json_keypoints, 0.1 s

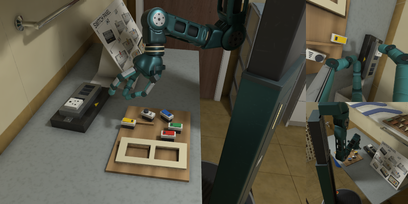R 223 282 115, 35 51 -78, 85 18 50, 36, tips 0 -9 152, 53 30 153, -8 4 153. Base. Camera -264 747 572, 51 -63 -59, -77 -64 2
{"arm": {"points": [180.9, 221.2, 209.3, 199.7, 277.3, 101.2, 247.0, 287.4, 129.1], "thumb": [0.0, -9.0, 152.2], "index": [52.7, 30.5, 152.9], "middle": [-7.6, 4.4, 152.9]}, "base": [0.0, 0.0, 0.000]}

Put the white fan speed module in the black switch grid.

{"arm": {"points": [169.5, 220.5, 211.4, 181.6, 270.6, 99.5, 233.8, 270.3, 118.9], "thumb": [0.0, -8.3, 151.8], "index": [53.1, 30.1, 152.8], "middle": [-7.4, 4.3, 151.8]}}
